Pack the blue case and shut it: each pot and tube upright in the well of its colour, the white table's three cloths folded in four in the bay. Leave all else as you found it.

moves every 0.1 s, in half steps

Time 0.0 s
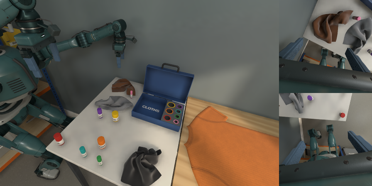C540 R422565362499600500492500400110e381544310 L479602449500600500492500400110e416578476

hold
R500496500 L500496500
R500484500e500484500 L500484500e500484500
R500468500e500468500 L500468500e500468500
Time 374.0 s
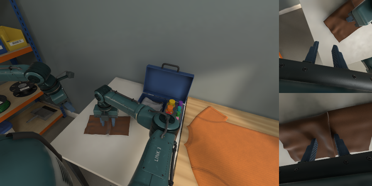C540 R470648362500600500600500499039e528587315 L429618361520597516562500421035e344567345

R504510499499500498490
R502510499499500498490
R502510499499500498490
R502510499500500500490
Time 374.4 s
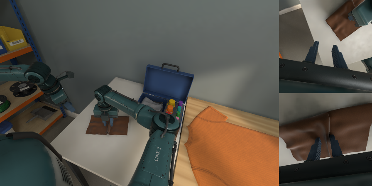C540 R470648362500600500600500499020e527587315 L429618361520597516562500421035e344567345

R502510499498500501490
R502510499497502500492
R502512499499502498493
R502510499
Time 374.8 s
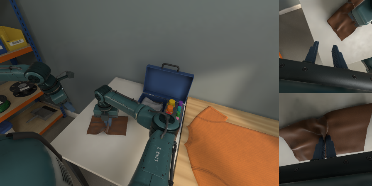C540 R470648362500600500600500498006e527587315 L429618361520597516562500421035e344567345

R502510499500500500495
hold
hold
R502512499
hold
R502510499
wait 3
R502512499
hold
hold
R502508499
R502504499
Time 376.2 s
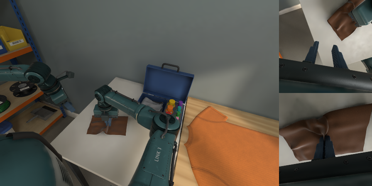C540 R471648362500600500600500499002e528587315 L429618361520597516562500421035e344567345

R502498499
R502488499
R502480499499500498500
R502474499
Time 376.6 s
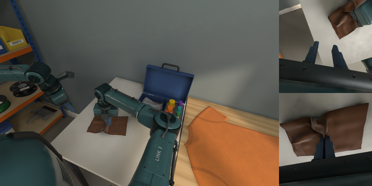C540 R471645362500600500600500499002e528586315 L429618361520597516562500421035e344567345

R502474499
R503480500
R500486500
R500490500
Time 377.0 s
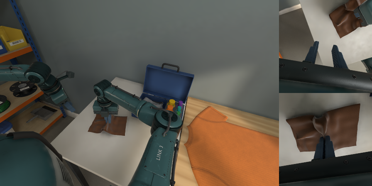C540 R471641362500600499600500499002e528584315 L429618361520597516562500421035e344567345

hold
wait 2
R498498501
R498496501
R500490500
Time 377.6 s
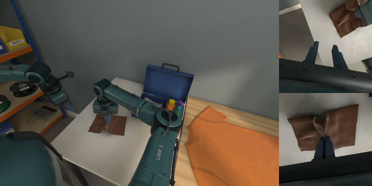C540 R471640362500600499600500499002e528584315 L429618361520597516562500421035e344567345

R500486500
R500484500
R500486500
R500490500
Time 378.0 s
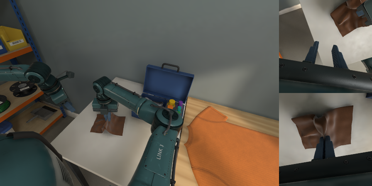C540 R471637362500600500600500499002e529582315 L429618361520597516562500421035e344567345

R500494500
hold
hold
hold
R500494500
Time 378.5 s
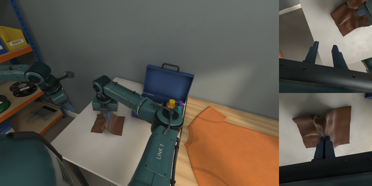C540 R471636362500600499600500499002e529582315 L429618361520597516562500421035e344567345

R502488499
R503476500
R501466502
R503456500
